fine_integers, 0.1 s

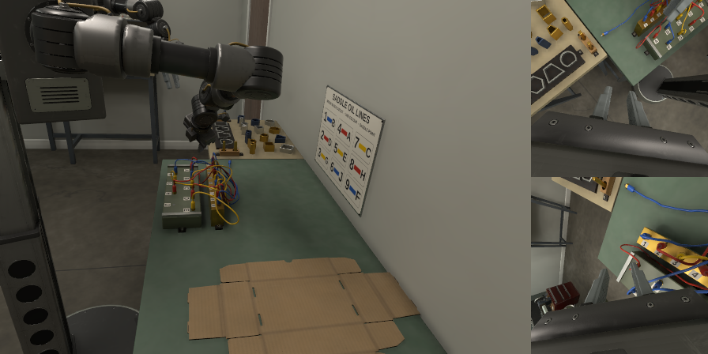R 430 24 1049, 11 63 -77, 36 -75 -56, 38. L 447 324 1185, 14 -38 -91, -94 -34 0, 28. Base. Camera 33 -1042 1496, 49 75 -44, 86 -51 9
43038,2437,104911,-24399,-4056,-2952,3849,44683,32446,118465,23417,-16458,4978,2783,0,0,0

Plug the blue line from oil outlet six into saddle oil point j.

45370,3455,104987,-24873,332,-1719,3849,44716,32494,118428,23410,-16453,4976,2783,1,0,2
